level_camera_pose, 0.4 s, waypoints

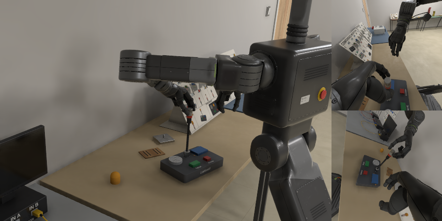R 298 577 1578, 0 100 0, -96 0 -29, 40, tips 15 19 124, 24 74 125, 6 74 126, -10 40 66, -21 39 59. L 120 551 1469, 50 84 -22, -39 -1 -92, 36, tips 15 -22 124, 24 -72 125, 6 -73 125, -10 -40 61, -21 -39 56. Base. Camera 799, 2 35 94, 100 -5 0
R574644644500600500404500471040t500500500i500500500m500500500r500500500l500500500 L530638617550584478461499408036t500500500i500500500m500500500r500500500l500500500 B500500500

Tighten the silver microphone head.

R574644645500600500404500471040t500499500r500500499l501500499 L530637618552584482467500405034m500501500r500500504l500500503
